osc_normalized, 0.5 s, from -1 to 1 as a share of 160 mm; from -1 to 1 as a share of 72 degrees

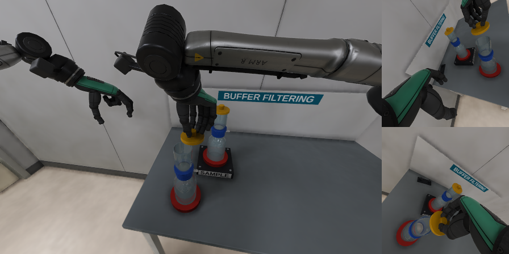R 431 38 336, 0 -1 -100, 94 -34 0, 13, tips 15 32 124, 21 60 126, 4 60 125, -12 53 122, -28 55 109. L 501 303 327, 0 0 -100, -65 76 0, 71, tips 15 -4 124, 23 -90 125, 6 -89 125, -10 -40 66, -21 -40 59. Base. Camera 149 10 532, 83 9 -55, 10 -99 -1

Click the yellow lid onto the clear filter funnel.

[-0.048, 0.130, -0.095, 0.000, 0.000, 0.000, 1.00, 0.000, 0.000, 0.000, 0.000, 0.000, 0.000, 0.000, 0.000, 0.000, 0.000, 0.000, 0.000, 0.000, 0.000, 0.000, 0.000, 0.000, 0.000, 0.000, 0.000, 0.000, -0.48, 0.000, 0.000, 0.000, 0.000, 0.000, 0.000, 0.000, 0.000, 0.000, 0.000, 0.000, 0.000, 0.000, 0.000, 0.000, 0.000, 0.000, 0.000]
